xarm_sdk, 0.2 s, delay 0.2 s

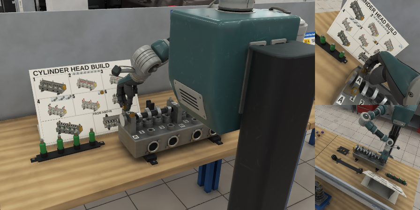R 505 47 177, 0 1 -100, 99 12 0, 12, tips 14 35 125, 24 64 125, 6 59 125, -10 40 66, -21 39 59. Base. Camera -426 442 640, 79 -45 -42, -48 -88 3
arm.set_servo_cartesian([504.7, 47.2, 177.4, 179.8, -0.8, 97.0])
arm.set_gripper_position(103)
arm.move_thumb(13.7, 35.0, 124.7)
arm.move_index(24.2, 63.7, 125.4)
arm.move_middle(5.9, 59.5, 125.2)
arm.move_ring(-9.8, 40.0, 65.9)
arm.move_little(-21.1, 38.6, 59.3)
base.move(0.0, 0.0, 0.0)

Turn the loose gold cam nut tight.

arm.set_servo_cartesian([504.6, 49.7, 176.6, 180.2, -0.4, 46.6])
arm.set_gripper_position(0)
arm.move_thumb(16.6, 47.0, 119.7)
arm.move_index(23.2, 58.1, 123.9)
arm.move_middle(5.9, 51.1, 122.2)
arm.move_ring(-9.8, 40.2, 62.0)
arm.move_little(-20.1, 38.9, 55.5)
base.move(0.0, -0.1, 0.0)
